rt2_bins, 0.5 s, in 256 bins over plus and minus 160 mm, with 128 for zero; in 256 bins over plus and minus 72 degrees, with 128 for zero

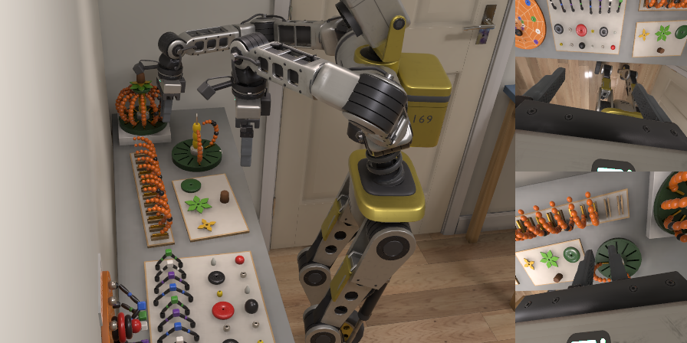R 551 -247 176, 12 10 -99, 27 -96 -6, 23. L 336 225 408, 0 0 -100, 0 -100 0, 110. Base. Camera 373 1330 1160, -5 -80 -60, -100 2 5

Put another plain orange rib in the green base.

0 154 142 101 129 128 126 201 128 128 128 128 128 128 0 128 128 128
